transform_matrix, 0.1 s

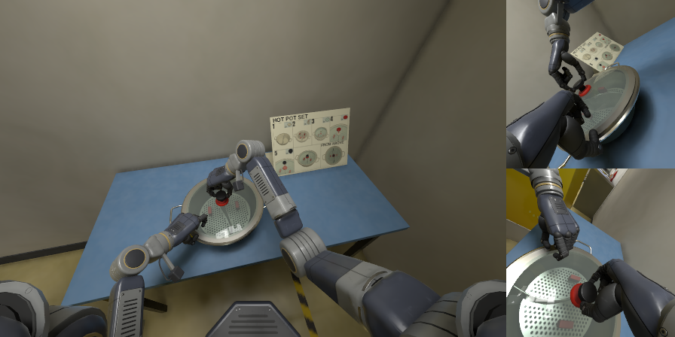R 494 120 934, -1 -1 -100, 4 100 -1, 21, tips 15 22 124, 15 73 125, 7 43 69, -10 40 61, -21 39 56. L 382 184 880, 32 -19 -93, -80 48 -37, 15, tips 18 -24 105, 18 -64 108, 6 -43 74, -10 -40 66, -22 -39 59. Base. Head 0 47. Camera 112 0 1490, 68 0 -73, 0 -100 0
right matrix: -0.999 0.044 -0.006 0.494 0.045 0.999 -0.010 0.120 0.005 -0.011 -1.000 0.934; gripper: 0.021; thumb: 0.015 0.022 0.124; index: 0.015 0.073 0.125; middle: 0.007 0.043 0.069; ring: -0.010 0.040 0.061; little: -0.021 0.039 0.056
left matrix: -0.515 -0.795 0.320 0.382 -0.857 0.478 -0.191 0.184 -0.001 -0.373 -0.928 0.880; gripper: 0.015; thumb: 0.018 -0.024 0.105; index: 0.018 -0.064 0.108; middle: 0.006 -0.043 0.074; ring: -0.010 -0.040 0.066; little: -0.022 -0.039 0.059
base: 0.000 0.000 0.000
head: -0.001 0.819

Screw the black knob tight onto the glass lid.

right matrix: -0.866 0.501 -0.011 0.494 0.501 0.866 -0.007 0.120 0.006 -0.012 -1.000 0.933; gripper: 0.006; thumb: 0.016 0.036 0.121; index: 0.017 0.059 0.122; middle: 0.007 0.043 0.068; ring: -0.010 0.040 0.059; little: -0.021 0.039 0.054
left matrix: -0.515 -0.796 0.319 0.382 -0.857 0.477 -0.194 0.185 0.002 -0.373 -0.928 0.876; gripper: 0.019; thumb: 0.018 -0.020 0.106; index: 0.017 -0.064 0.108; little: -0.022 -0.040 0.059
